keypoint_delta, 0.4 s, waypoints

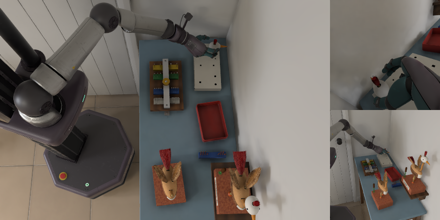R 209 1289 735, 70 59 40, 49 0 -87, 60, tips 15 10 125, 24 84 125, 6 84 125, -10 41 66, -22 39 60. Base. Camera 2178, 0 95 31, 100 0 0

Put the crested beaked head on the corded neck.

R513525508503500494497500502t500499500i500500500m500500500r500500499l500500500
